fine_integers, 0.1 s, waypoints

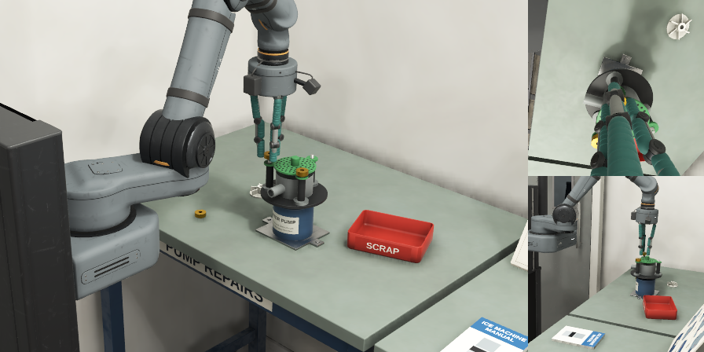R 557 57 187, -1 0 -100, 46 89 0, 23. Base. Camera -686 -1116 912, 66 63 -42, 70 -72 2
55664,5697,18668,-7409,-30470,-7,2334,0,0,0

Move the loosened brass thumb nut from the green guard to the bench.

55624,5795,20522,-7511,-30451,-10,1551,1,-60,-2
